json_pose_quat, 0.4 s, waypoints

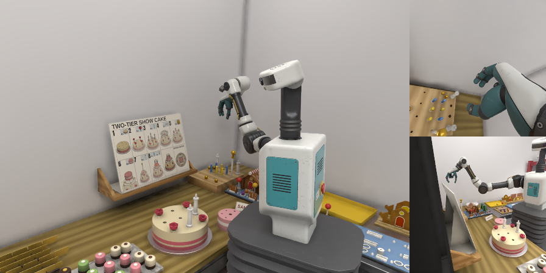R 545 -571 394, 9 -7 -99, 84 -53 12, 46, tips 15 16 124, 24 77 126, 6 77 125, -10 41 66, -21 39 60. Base. Camera -196 928 691, 48 -84 -25, -86 -51 4
{"arm": {"position": [0.545, -0.571, 0.394], "rotation": [0.054, 0.873, 0.484, 0.024], "gripper": 0.046, "thumb": [0.015, 0.016, 0.124], "index": [0.024, 0.077, 0.126], "middle": [0.006, 0.077, 0.125], "ring": [-0.010, 0.041, 0.066], "little": [-0.021, 0.039, 0.060]}, "base": [0.000, 0.000, 0.000]}

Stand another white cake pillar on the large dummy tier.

{"arm": {"position": [0.543, -0.571, 0.346], "rotation": [0.053, 0.873, 0.484, 0.025], "middle": [0.006, 0.078, 0.125]}}
